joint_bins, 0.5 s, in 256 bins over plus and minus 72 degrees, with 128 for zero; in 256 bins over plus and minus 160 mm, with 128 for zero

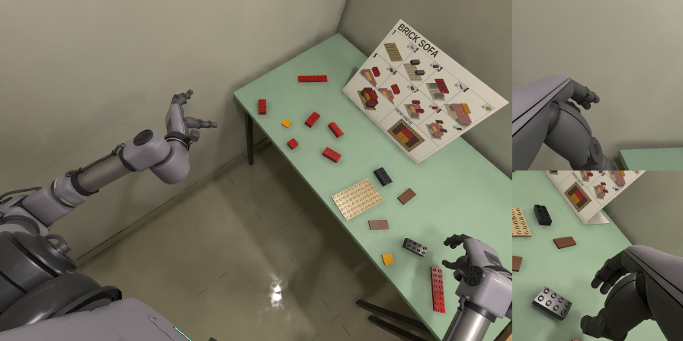R joints 10 26 92 29 -65 -5, 537 -417 108, 0 0 -100, 100 10 0, 41, tips 15 19 124, 23 75 125, 5 75 125, -11 40 66, -27 38 60. L joints -18 48 131 159 68 -53, 463 401 247, 83 -5 -56, -23 -94 -25, 96, tips 15 12 123, 26 -105 124, 5 -106 125, -16 -106 122, -40 -102 103. Torso joints 525. Base. Camera 206 31 832, 30 20 -93, 56 -83 0

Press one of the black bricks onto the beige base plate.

128 114 115 118 139 121 110 128 128 128 128 128 128 128 128 128 128 128 128 128 128 128 128 128 128 128 128 128 255 128 128 128 128 128 128 128 128 128 128 128 128 128 128 128 128 128 128 128
